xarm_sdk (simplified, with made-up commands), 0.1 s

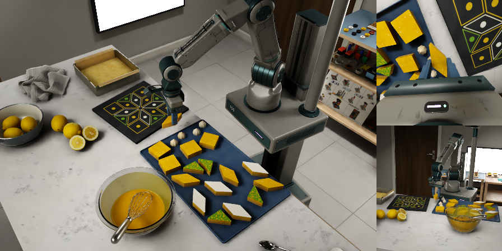R 509 1 87, 0 0 -100, -11 -99 0, 36. Base. Camera 975 954 1004, -36 -65 -67, -87 49 1
arm.set_servo_cartesian([508.9, 0.5, 87.2, -179.7, 0.1, -6.6])
arm.set_gripper_position(281)
base.move(0.0, 0.0, 0.0)

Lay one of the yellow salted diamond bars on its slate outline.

arm.set_servo_cartesian([537.7, -50.7, 86.4, -180.0, -0.4, 0.9])
arm.set_gripper_position(260)
